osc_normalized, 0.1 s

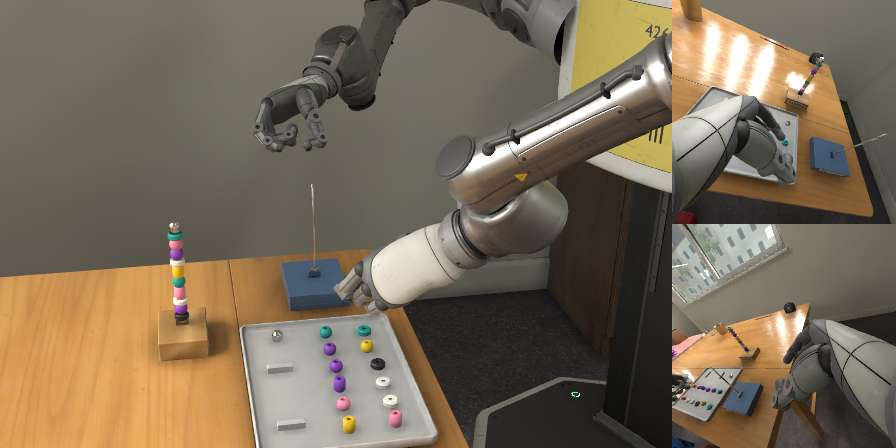R 471 -322 140, 33 78 -53, 92 -39 0, 15, tips 16 29 122, 18 73 123, 7 47 80, -11 44 71. L 564 13 96, -22 -76 -61, -96 7 26, 13, tips 16 -30 122, 18 -72 124, 7 -46 80, -11 -43 71. Base. Camera 1131 807 617, -50 -76 -42, -84 55 0

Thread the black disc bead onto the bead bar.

[0.000, 0.000, 0.000, 0.000, 0.000, 0.000, 0.70, 0.000, 0.000, 0.000, 0.000, 0.000, 0.000, 0.000, 0.000, 0.000, 0.000, 0.000, 0.000, 0.005, 0.051, -0.042, 0.076, -0.006, 0.089, 0.76, 0.000, 0.000, 0.000, 0.000, 0.000, 0.000, 0.000, 0.000, 0.000, 0.000, 0.000, 0.000, 0.000, 0.000, 0.000]
